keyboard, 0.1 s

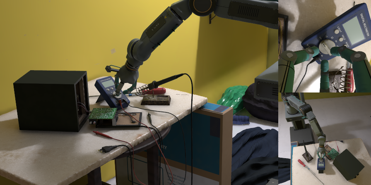R -109 668 1918, -37 83 43, 42 -26 87, 27, tips 0 -22 146, 18 12 146, -18 11 147. Camera 760, -1 33 94, 100 4 0

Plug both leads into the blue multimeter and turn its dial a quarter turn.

> a1 f4 w2 x1
